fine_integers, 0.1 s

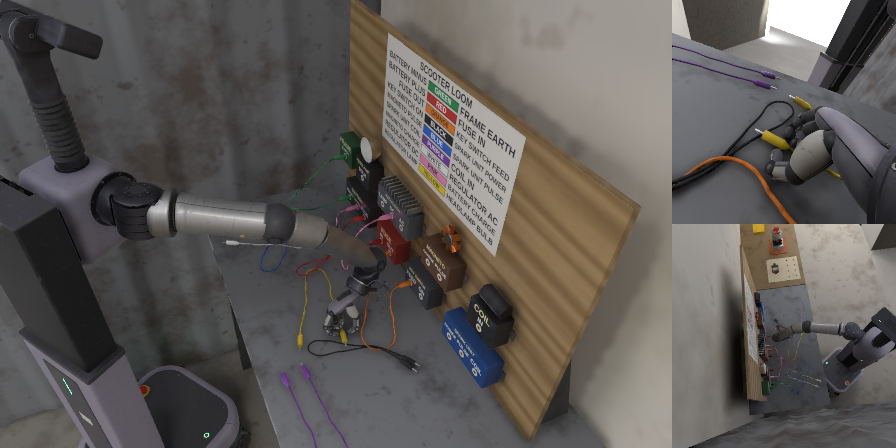R 270 -534 0, -38 -35 -86, -69 72 1, 12, tips 14 22 91, 14 57 91, 5 37 62, -8 34 56. Base. Camera -434 -968 1062, 64 41 -65, 54 -84 0
26981,-53396,5,9847,-24304,2645,1185,1428,2224,9059,1447,5677,9127,477,3661,6240,-822,3383,5581,0,0,0

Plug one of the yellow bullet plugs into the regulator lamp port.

26969,-53448,-271,9858,-24312,2661,1186,1415,2145,9076,1418,5748,9128,475,3662,6231,-820,3341,5626,-5,3,0
